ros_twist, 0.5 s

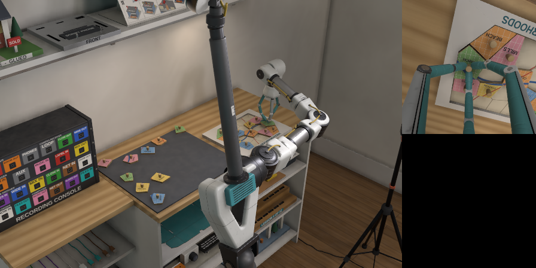R 447 -734 42, 8 -1 -100, 21 98 0, 8, tips 0 -11 199, 10 5 199, -8 5 199. Base. Camera -839 1088 1332, 59 -61 -53, -72 -69 0

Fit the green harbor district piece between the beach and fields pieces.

twist: {linear: {x: -0.005, y: -0.001, z: -0.002}, angular: {x: 0.00, y: 0.00, z: 0.00}}
gripper: {position: 0.000}
thumb: {thumb_x: 0.000, thumb_y: 0.000, thumb_z: 0.000}
index: {index_x: 0.000, index_y: 0.000, index_z: 0.000}
middle: {middle_x: 0.000, middle_y: 0.000, middle_z: 0.000}
cmd_vel: {linear: {x: 0.000, y: 0.000}, angular: {z: 0.000}}
